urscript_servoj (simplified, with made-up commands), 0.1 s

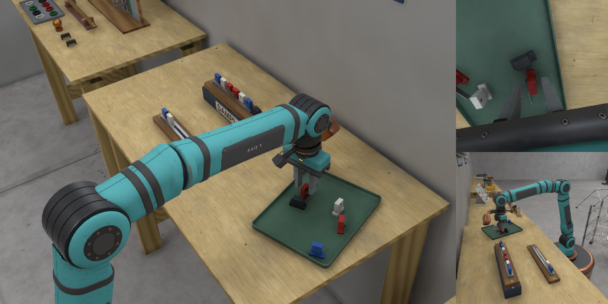R joints 9 12 89 0 79 -8, 769 -105 924, 0 0 -100, 2 100 0, 32. Base. Camera -1 -618 1827, 54 54 -64, 66 -75 -8
servoj([0.1484, 0.2059, 1.5598, 0.0034, 1.3730, -0.1323])
rq_move(181)
set_base([0.000, 0.000, 0.0000])

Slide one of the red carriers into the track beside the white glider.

servoj([0.1463, 0.2058, 1.5609, -0.0031, 1.3680, -0.1289])
rq_move(255)
set_base([0.000, 0.000, 0.0001])
